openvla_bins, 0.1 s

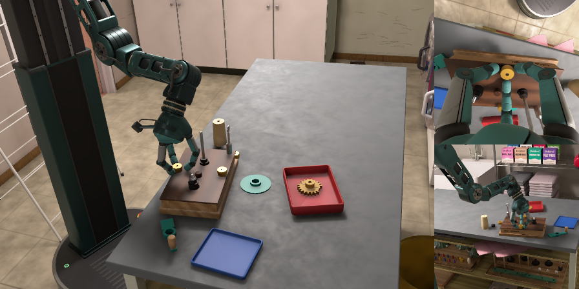R -105 56 1223, 7 85 53, 59 -46 66, 33, tips 0 -25 152, 22 13 152, -21 12 152. Base. Camera 747, -7 -85 -52

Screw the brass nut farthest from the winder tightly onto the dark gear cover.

128 128 128 126 91 106 57 128 128 128 128 128 128 128 128 128 128 128 128
